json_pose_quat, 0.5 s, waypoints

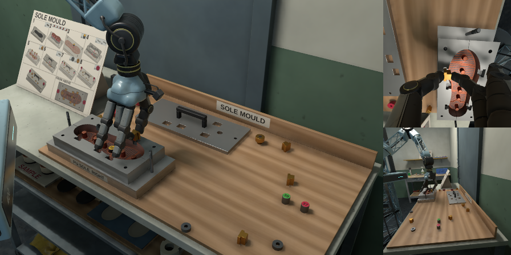R 455 290 112, 0 -1 -100, -81 -59 1, 12, tips 0 -18 176, 30 103 174, 0 17 178, -30 106 172. Base. Camera 314 -640 729, 26 79 -55, 95 -32 0
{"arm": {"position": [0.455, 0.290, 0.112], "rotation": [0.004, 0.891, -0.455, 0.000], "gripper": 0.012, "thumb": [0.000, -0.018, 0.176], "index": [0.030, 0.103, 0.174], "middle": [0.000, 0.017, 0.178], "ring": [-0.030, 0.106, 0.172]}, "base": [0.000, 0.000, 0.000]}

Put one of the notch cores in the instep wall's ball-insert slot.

{"arm": {"position": [0.456, 0.291, 0.106], "rotation": [0.012, 0.893, -0.449, -0.006], "gripper": 0.000, "thumb": [0.000, -0.005, 0.170], "index": [0.030, 0.108, 0.170], "middle": [0.000, -0.005, 0.169], "ring": [-0.030, 0.109, 0.169]}}
